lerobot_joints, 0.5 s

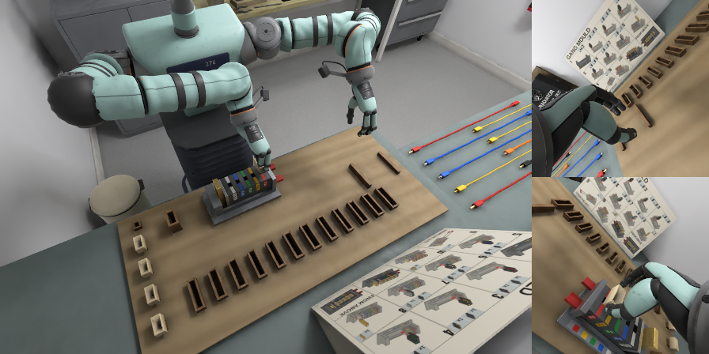R joints 121 39 -86 112 -138 99 -108, 478 32 127, -1 0 -100, 100 1 -1, 19, tips 13 18 104, 12 61 105, 5 38 52. L joints 66 88 -30 121 105 -97 81, 509 300 166, -1 0 -100, -100 0 1, 35, tips 12 -16 104, 18 -63 106, 4 -64 106. Torso joints 169. Camera 864 -145 646, -53 26 -81, 45 89 -1
{"right_j1.pos": 121.4, "right_j2.pos": 38.6, "right_j3.pos": -86.0, "right_j4.pos": 111.7, "right_j5.pos": -138.2, "right_j6.pos": 98.6, "right_j7.pos": -108.0, "right_grip.pos": 24, "right_thumb_x.pos": 12.9, "right_thumb_y.pos": 17.9, "right_thumb_z.pos": 104.2, "right_index_x.pos": 12.2, "right_index_y.pos": 61.2, "right_index_z.pos": 105.2, "right_middle_x.pos": 5.4, "right_middle_y.pos": 38.1, "right_middle_z.pos": 52.3, "left_j1.pos": 65.8, "left_j2.pos": 88.3, "left_j3.pos": -29.8, "left_j4.pos": 120.7, "left_j5.pos": 105.5, "left_j6.pos": -97.3, "left_j7.pos": 80.7, "left_grip.pos": 44, "left_thumb_x.pos": 12.3, "left_thumb_y.pos": -15.6, "left_thumb_z.pos": 104.4, "left_index_x.pos": 18.0, "left_index_y.pos": -63.4, "left_index_z.pos": 105.7, "left_middle_x.pos": 3.6, "left_middle_y.pos": -63.7, "left_middle_z.pos": 105.6, "t1.pos": 168.9}

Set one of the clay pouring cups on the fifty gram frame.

{"right_j1.pos": 120.1, "right_j2.pos": 37.8, "right_j3.pos": -87.0, "right_j4.pos": 112.0, "right_j5.pos": -139.8, "right_j6.pos": 97.8, "right_j7.pos": -106.4, "right_grip.pos": 5, "right_thumb_x.pos": 11.9, "right_thumb_y.pos": 30.9, "right_thumb_z.pos": 101.2, "right_index_x.pos": 14.0, "right_index_y.pos": 47.5, "right_index_z.pos": 102.3, "right_middle_x.pos": 5.4, "right_middle_y.pos": 38.1, "right_middle_z.pos": 52.2, "left_j1.pos": 65.8, "left_j2.pos": 88.3, "left_j3.pos": -29.7, "left_j4.pos": 120.7, "left_j5.pos": 105.5, "left_j6.pos": -97.3, "left_j7.pos": 80.7, "left_grip.pos": 44, "left_thumb_x.pos": 12.5, "left_thumb_y.pos": -15.6, "left_thumb_z.pos": 104.4, "left_index_x.pos": 18.0, "left_index_y.pos": -63.5, "left_index_z.pos": 105.7, "left_middle_x.pos": 3.7, "left_middle_y.pos": -63.7, "left_middle_z.pos": 105.5, "t1.pos": 168.9}
